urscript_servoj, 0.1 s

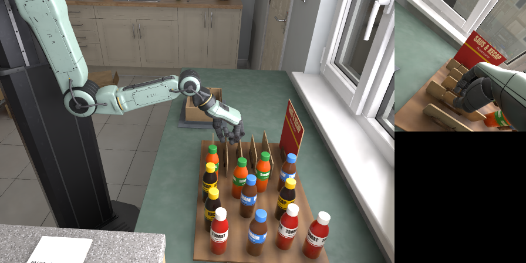R joints -50 2 102 -4 -64 7, 417 405 875, 4 3 -100, 72 69 5, 12, tips 20 41 149, 31 71 150, 8 72 150, -13 48 79. Torso joints 743. Base. Camera 944 -266 1467, -59 58 -55, 70 72 1
servoj([-0.8673, 0.0328, 1.7841, -0.0769, -1.1246, 0.1140])
rq_move(229)
set_thumb([0.020, 0.041, 0.149])
set_index([0.031, 0.071, 0.150])
set_middle([0.008, 0.072, 0.150])
set_ring([-0.013, 0.048, 0.079])
set_torso([0.743])
set_base([0.000, 0.000, 0.0000])

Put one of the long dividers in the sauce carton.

servoj([-0.8676, 0.0271, 1.7507, -0.0792, -1.0837, 0.1186])
rq_move(250)
set_thumb([0.020, 0.046, 0.149])
set_index([0.031, 0.065, 0.150])
set_middle([0.008, 0.067, 0.150])
